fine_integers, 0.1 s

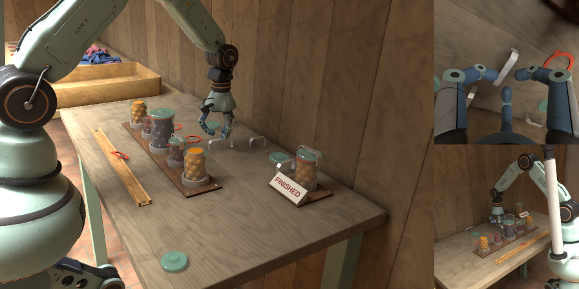R 492 66 43, 1 0 -100, 8 100 0, 30, tips 0 -23 133, 20 11 133, -20 12 133. Base. Camera -39 -840 491, 45 79 -42, 87 -49 2
49242,6575,4309,1185,31334,-3,3024,0,-2336,13273,1983,1135,13258,-1995,1177,13274,0,0,0

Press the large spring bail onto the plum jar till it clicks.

49242,6574,4009,1322,31329,-4,2988,0,-2316,13279,1972,1133,13219,-1980,1179,13280,2,-3,0
